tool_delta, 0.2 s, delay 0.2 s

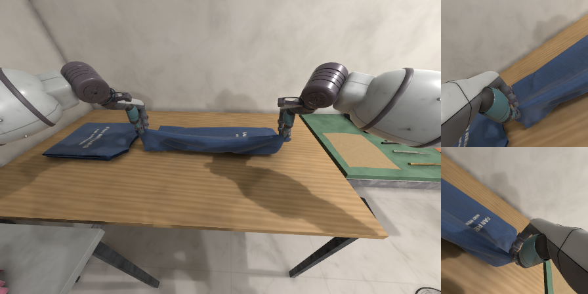R 265 345 504, 7 100 -1, 5 1 100, 0, tips 22 59 152, 31 72 155, 6 55 151. L -340 345 540, 0 100 0, -6 1 -100, 0, tips 21 -50 154, 29 -69 155, 5 -64 155. Base. Head 3 40. Camera 472, 0 64 77, 100 0 0

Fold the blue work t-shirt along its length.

R500506495499500500500t503525488i498479491m500496499 L500494495t504467486i500520491m502511494 B500500500
